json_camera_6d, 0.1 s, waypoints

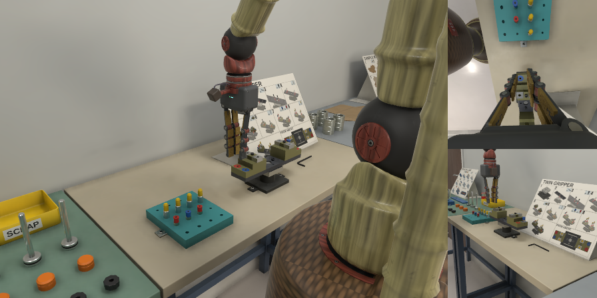R 38 3 915, 0 92 39, -68 -28 67, 22. Camera 504, 1 -93 -38
{"arm": {"position": [0.038, 0.003, 0.915], "rotation": [-0.730, 0.270, -0.628, -0.683, -0.284, 0.673], "gripper": 0.022}}

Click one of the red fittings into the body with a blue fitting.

{"arm": {"position": [0.000, 0.027, 0.878], "rotation": [-0.733, 0.257, -0.630, -0.681, -0.285, 0.675], "gripper": 0.022}}
